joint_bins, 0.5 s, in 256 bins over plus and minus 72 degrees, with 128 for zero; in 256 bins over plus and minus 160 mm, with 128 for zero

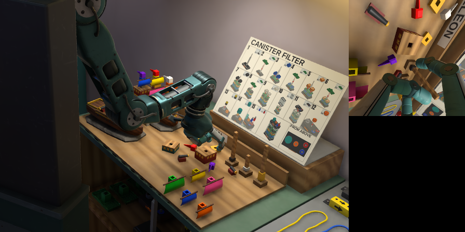R joints 29 17 84 5 -109 9, 481 -220 891, 44 -28 -86, 66 -54 51, 45, tips 0 30 106, 24 14 152, -30 17 152. Torso joints 791. Base. Camera -795 -590 1705, 82 32 -48, 39 -92 6

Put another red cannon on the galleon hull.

141 145 93 123 137 120 77 128 128 128 128 128 128 128 128 128 128 128 128 128
